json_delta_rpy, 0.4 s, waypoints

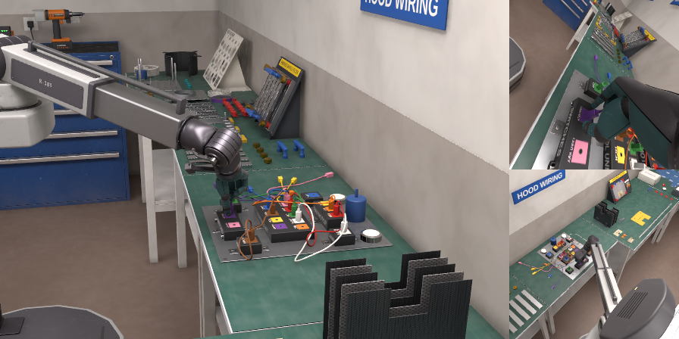R 618 -324 55, 9 2 -100, 18 98 4, 14, tips 15 25 122, 15 70 123, 6 36 87, -9 30 77, -18 32 66. Base. Camera 452 -1829 678, 14 93 -33, 99 -15 0

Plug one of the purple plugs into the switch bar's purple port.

{"arm": {"position": {"x": 1.0, "y": 0.6, "z": 26.1}, "rotation": {"roll": 0.0, "pitch": 0.3, "yaw": 0.0}, "grip": 0.14, "thumb": {"thumb_x": -0.1, "thumb_y": 1.0, "thumb_z": -0.3}, "index": {"index_x": -0.5, "index_y": -0.8, "index_z": -0.2}, "middle": {"middle_x": -0.3, "middle_y": 2.5, "middle_z": 4.0}, "ring": {"ring_x": -0.2, "ring_y": 1.1, "ring_z": 1.1}, "little": {"little_x": 0.0, "little_y": 0.6, "little_z": 4.1}}, "base": {"forward": -0.1, "left": 0.1, "turn_left": 0.0}}
